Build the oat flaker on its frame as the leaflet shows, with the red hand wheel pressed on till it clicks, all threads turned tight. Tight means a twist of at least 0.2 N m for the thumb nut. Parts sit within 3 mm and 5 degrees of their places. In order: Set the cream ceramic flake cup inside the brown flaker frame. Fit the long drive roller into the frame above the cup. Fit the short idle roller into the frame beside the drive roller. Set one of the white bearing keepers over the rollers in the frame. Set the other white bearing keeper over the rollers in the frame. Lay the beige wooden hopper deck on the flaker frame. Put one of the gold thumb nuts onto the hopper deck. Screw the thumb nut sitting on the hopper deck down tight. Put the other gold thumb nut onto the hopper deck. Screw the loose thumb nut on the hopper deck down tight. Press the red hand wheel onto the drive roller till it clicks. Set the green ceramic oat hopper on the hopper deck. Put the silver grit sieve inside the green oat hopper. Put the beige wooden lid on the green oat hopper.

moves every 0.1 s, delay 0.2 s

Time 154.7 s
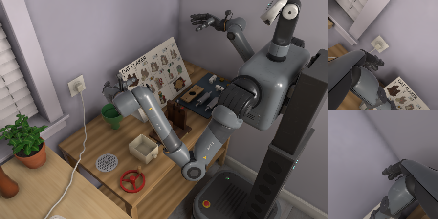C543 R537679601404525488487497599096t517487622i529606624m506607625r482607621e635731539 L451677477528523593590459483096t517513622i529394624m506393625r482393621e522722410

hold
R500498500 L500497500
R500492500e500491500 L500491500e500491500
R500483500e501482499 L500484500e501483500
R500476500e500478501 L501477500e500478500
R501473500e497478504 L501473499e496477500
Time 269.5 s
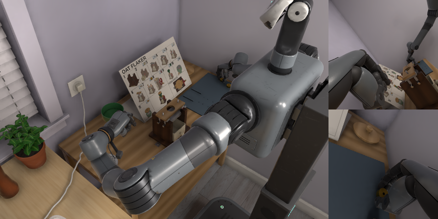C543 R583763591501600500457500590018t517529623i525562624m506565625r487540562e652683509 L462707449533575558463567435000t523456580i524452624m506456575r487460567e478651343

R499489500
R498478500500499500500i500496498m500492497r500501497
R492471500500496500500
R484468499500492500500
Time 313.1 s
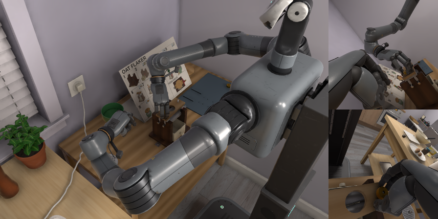C543 R495722481500600499533499406029t517524623i526569624m506569624r487540566e565660521 L462707450533575558463567435000t523456580i524452624m506456575r487460567e478651343

R501499500501487500500t500503499i500499499m500498499
Rt502521493i499490497m500491496r500500499
R501500502500502499500t505538482i498481493m500483491r500500497
R501500501500520499500t507546474i498476491m500478488
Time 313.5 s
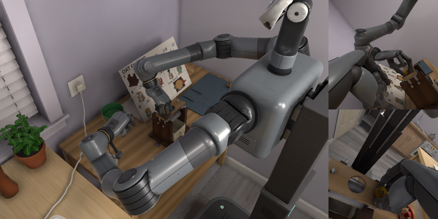C543 R495721480500600499568500427021t517528623i525566624m506565624r487540566e559659515 L462707449533574558463567435000t523456580i524452624m506456575r487460567e478651343

R502500500501542500500t508544475r500500497e531506526
R503499500500553501500t508543476i498476490m500478489r500500497
R503499500499555501500t509539479i498477491m500481491
R503500500499556500500t508535483i498481493m500484493r500500497e547505526
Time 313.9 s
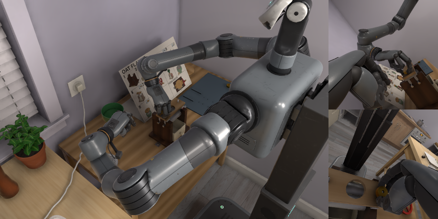C543 R494722481501600501533500406016t515532622i525566624m506563623r487540563e570661524 L462707449533574558463567435000t523456580i524452624m506456575r487460567e478651343

R502500499500556500500t508528488i499484495m500486494
R502500499500554500500t507522492i499487496m500489496r500501497e541507514
R502500498500551500500t506519494i499489497m500491497e537521503
R501500497500550501500t504516496i499490498m500493498r500501498
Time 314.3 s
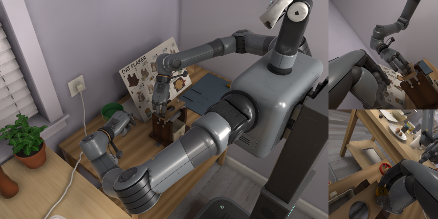C543 R495722481501600501453501412017t516531622i525566624m506564623r487540559e589663532 L462707450533574558463567435000t523456580i524452624m506456575r487460567e478651343

R501500497500550501500t503516495r500501499
R500500497500551501500r500501499
R500501498500553501500t503516495i499490497r500501499
R499501498500555501500t503517495
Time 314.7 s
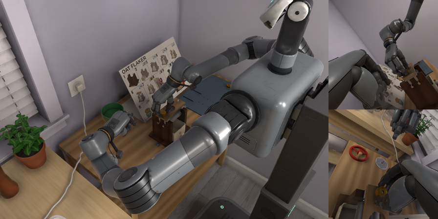C543 R495722480502600501406502467018t517530623i525566625m506564624r487542557e598676528 L462707450533575558463567435000t523456580i524452624m506456575r487460567e478651343

R498500498500556501500t504519494i499489497m500491497
R498500499501556500500t504522492i499489496m500491496
R498500499501556500500
R498500499501544500500i499489497
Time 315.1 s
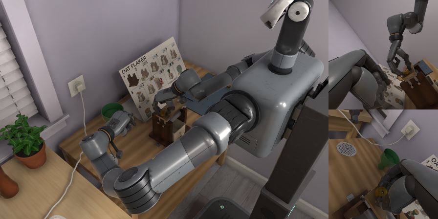C543 R495722480502600500411502546018t517529623i525565624m506563624r486543556e591691513 L462707450533575558463567435000t523456580i524452624m506456575r487460567e478651343

R499500499501521500500t504524492i499489497
Rt505526490i499487496m500489495
hold
Rt504525491i499488496m500489496
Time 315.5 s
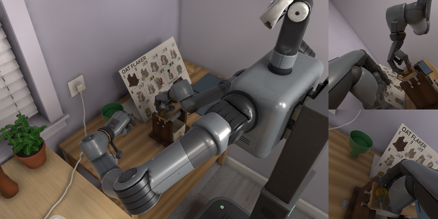C543 R495722480502600500444501583018t517530623i525565624m506564624r486543556e584695504 L462707449533575558463567435000t523456580i524452624m506456575r487460567e478651343

Rt502513496i499494498m500495498
Rt499500500i500499500m500500501
Rt500499500i500501500m500501500
Rt500499500i500502500m500501500
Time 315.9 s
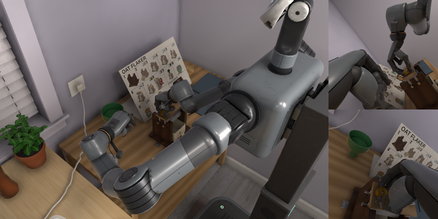C543 R495722480502600500444501583019t517529623i525565624m506564624r486543556e584695504 L462707449533575558463567435000t523456580i524452624m506456575r487460567e478651343

R500500500t500499500i500502500m500502500
Rt500498500i500503500m500503500
Rt501497500m500504500
Ri500501500
Rt500498500i500501500r500499504
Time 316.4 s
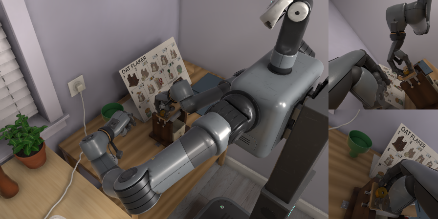C543 R495722480502600500444501583026t516525623i526569624m506568624r486543556e584695504 L462707450533575558463567435000t523456580i524452624m506456575r487460567e478651343

Rm500501500r500499505
Ri500501500r500500506
Rt500499500m500501500r500499506
R500500500500490501500e506495512
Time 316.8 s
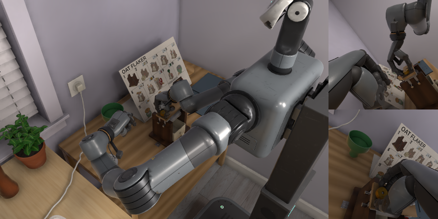C543 R495722480502600500444501583030t517524623i526570624m506570624r487542561e584695504 L462707450533575558463567435000t523456580i524452624m506456575r487460567e478651343

R500500500499471501500i500501500r500499503
R501500501499457500500
R501499501499453500500r500500501
R501499501500452501500e524475534
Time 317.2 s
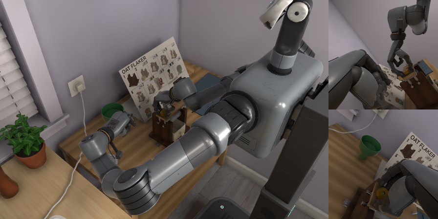C543 R494722480502600500418501557031t517523623i526571624m506571624r487541566e591691513 L462707449533574558463567435000t523456580i524452624m506456575r487460567e478651343

R501499500500451501500
R501499500499451500500
R500499500499451500500
R500499501499452500500
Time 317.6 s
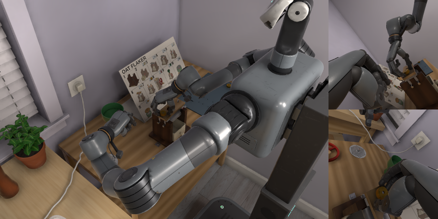C543 R495722480501600501401501487031t517523623i526571624m506571624r487541566e598679526 L462707450533575558463567435000t523456580i524452624m506456575r487460567e478651343

R500499501499452500500
R499499501499452500500
R499498501499452500500e471484498
R499498500499452500500
